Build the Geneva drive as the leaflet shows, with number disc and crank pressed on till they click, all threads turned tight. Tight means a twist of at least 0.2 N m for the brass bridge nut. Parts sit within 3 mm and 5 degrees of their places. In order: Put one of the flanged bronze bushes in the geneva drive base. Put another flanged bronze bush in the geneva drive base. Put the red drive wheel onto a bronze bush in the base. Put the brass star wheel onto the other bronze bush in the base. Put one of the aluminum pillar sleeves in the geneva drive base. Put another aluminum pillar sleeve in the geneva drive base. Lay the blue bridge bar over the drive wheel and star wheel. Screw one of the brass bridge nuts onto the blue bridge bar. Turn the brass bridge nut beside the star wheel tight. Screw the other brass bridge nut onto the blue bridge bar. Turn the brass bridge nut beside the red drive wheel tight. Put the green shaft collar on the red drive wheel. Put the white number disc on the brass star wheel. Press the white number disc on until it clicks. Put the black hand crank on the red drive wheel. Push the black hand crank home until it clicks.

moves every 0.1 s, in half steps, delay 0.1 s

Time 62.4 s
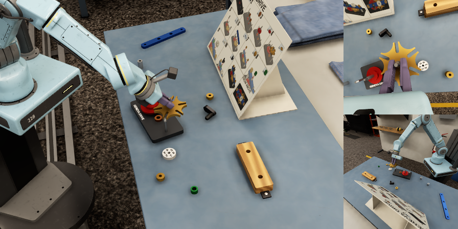C541 R482733527562577518526502403011e389646539

R454542569503476501500
R468550550503482501500
R482548528500490500500
R492538510500496500500
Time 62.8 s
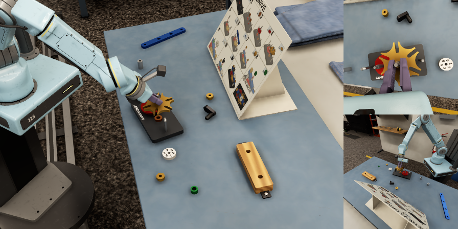C541 R474743540558577528541502409011e385647534

R497524503
hold
R498502501
hold
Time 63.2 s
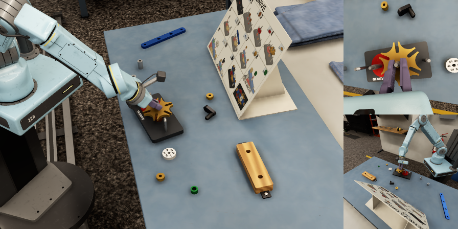C541 R473747541557577528542502409011e386651530

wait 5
R499500498
R499504498
R499506498
R500508500
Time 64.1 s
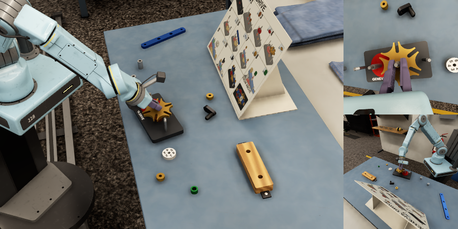C541 R473748541557577528542502409011e386651530

R500508500
R499508498
R497508499
R499510498
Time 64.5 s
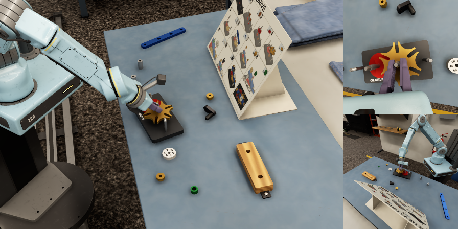C541 R473750541557577529542503409011e386653528

R500510500
R500506500
R500506500497502499500
R498504501497500497500
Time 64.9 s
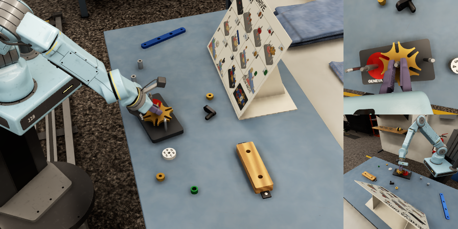C541 R473752541557577528542502409011e387655527

R498504501497500497500
R498502501497500499500
hold
hold
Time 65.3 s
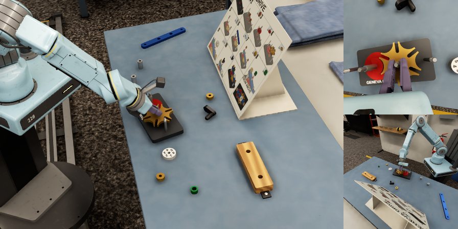C541 R473753541559577526541500409011e386656526

hold
R500502500500500500516
hold
hold
hold
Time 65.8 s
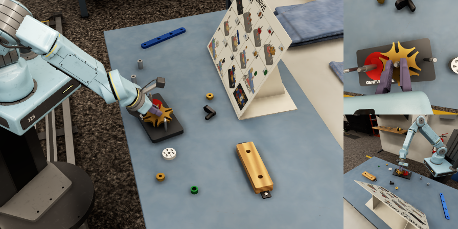C541 R473754541559577526541499409022e386656526

R500498500
R502494499
R501480497
R501460497
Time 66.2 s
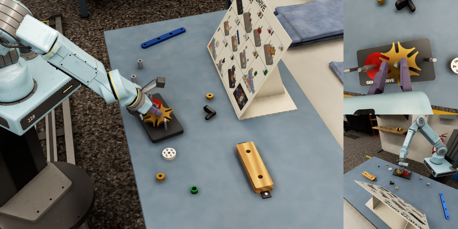C541 R473753541559577526541499409027e386655526

R498444505499500503500e490456540
R494438516496500506500e492444559
R485452535494500511500e505438583
R475474562492500521500e518440604
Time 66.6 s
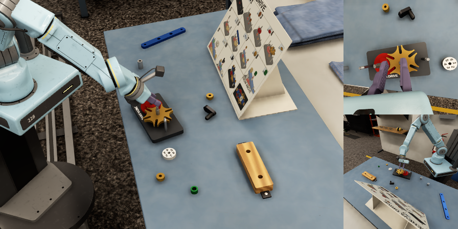C541 R472742542557578525541499409027e384646535

R469492578488500527500e525450609
R469500576488500527500e525458609
R468502570489500525500e521468600
R468502570489500525500e516476587
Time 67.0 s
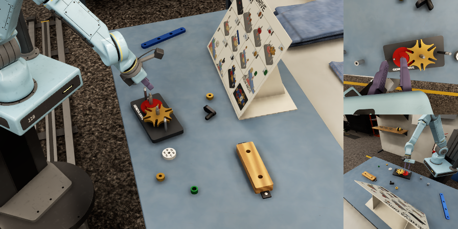C541 R466739557542589519542500409027e389635558

R469502571487500525500e511482583
R470502569487500525500
R468502574488500527500
R465500577488500527500
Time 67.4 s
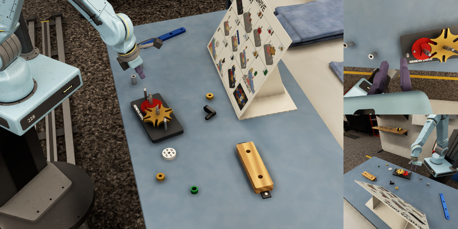C541 R460739572525596511542500409027e392631576

R466506579486500528500
R470514573487500525500
R476530555491500519500
R486546528496500511500
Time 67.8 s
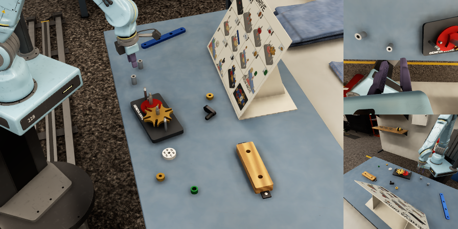C541 R452741589505600502542499409027e394630593

R496548511500500504500
R499538503
R500522500
hold
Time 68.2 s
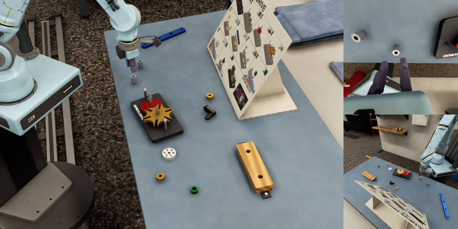C541 R451750593500600500542500409027e401634596

hold
hold
hold
hold
R501512502
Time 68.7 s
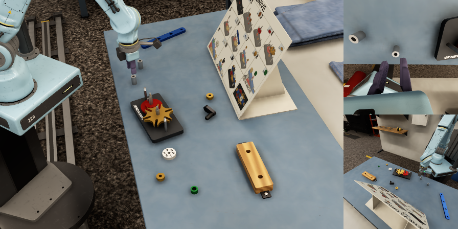C541 R451751593500600500542500409027e401635596

R501526502
R501536502
R501536502
R499528503
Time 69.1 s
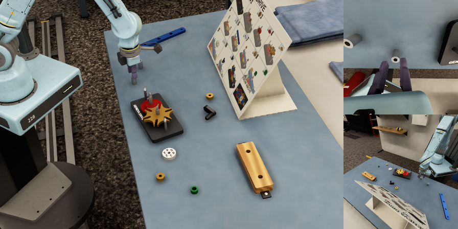C541 R451757593500600500542500409027e405637596

R499516503
hold
R500502500
hold
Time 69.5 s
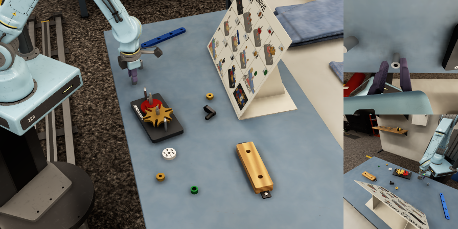C541 R451760594500600500542500409027e408639596

hold
hold
R500500500500500500473
hold
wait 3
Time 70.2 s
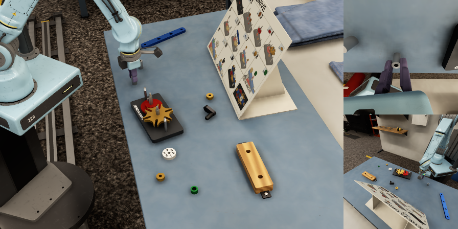C541 R451760594500600500542500409017e408640596

hold
R500494500
R500484500
R501468497
